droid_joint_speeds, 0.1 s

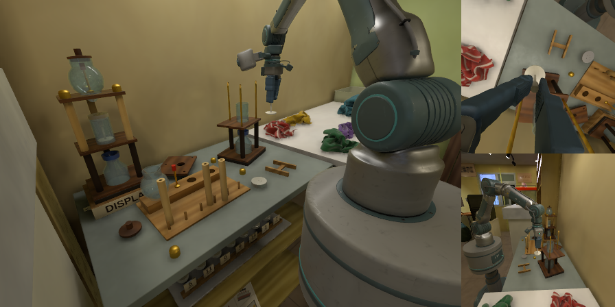R joints 6 31 88 3 63 -38, 616 -48 279, -2 4 -100, -52 85 5, 12. Torso joints 197. Base. Camera -227 411 453, 87 -27 -41, -32 -95 -6

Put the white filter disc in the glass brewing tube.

[-0.30, 0.08, -0.63, -0.03, 0.46, 0.23, 0.94, 0.000, 0.000, 0.000, 0.00]
